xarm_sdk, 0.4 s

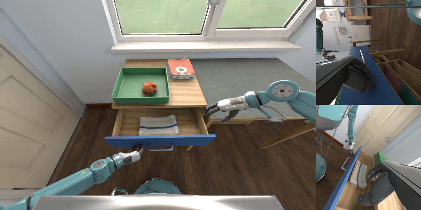R 427 -270 873, 2 10 -99, 25 96 10, 56, tips 15 11 124, 21 82 125, 4 82 126. L 361 122 647, 77 -9 -63, 5 99 -9, 6, tips 15 -36 124, 21 -58 125, 4 -56 124. Base. Head 0 52. Camera 168 0 1294, 62 0 -78, 0 -100 0
right.set_servo_cartesian([426.6, -270.1, 873.5, 174.2, -0.1, 165.7])
right.set_gripper_position(494)
right.move_thumb(14.9, 11.4, 124.3)
right.move_index(21.0, 82.1, 125.3)
right.move_middle(4.1, 82.3, 125.6)
left.set_servo_cartesian([360.6, 121.7, 647.0, -172.0, 50.4, -176.6])
left.set_gripper_position(56)
left.move_thumb(15.0, -35.9, 124.2)
left.move_index(21.0, -58.3, 124.9)
left.move_middle(4.5, -56.2, 123.6)
base.move(0.0, 0.0, 0.0)
head.move(0.0, 51.6)

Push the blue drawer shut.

right.set_servo_cartesian([427.2, -269.9, 872.2, 174.2, -0.1, 165.2])
right.set_gripper_position(496)
right.move_thumb(15.0, 11.5, 124.3)
right.move_index(21.1, 82.5, 125.1)
right.move_middle(4.1, 82.6, 125.0)
left.set_servo_cartesian([462.2, 125.2, 644.9, -172.7, 51.1, -177.1])
left.set_gripper_position(64)
left.move_thumb(15.5, -36.0, 123.7)
left.move_index(20.9, -58.3, 124.9)
left.move_middle(3.7, -59.4, 126.6)
base.move(0.2, -0.2, 0.0)
head.move(0.2, 51.6)
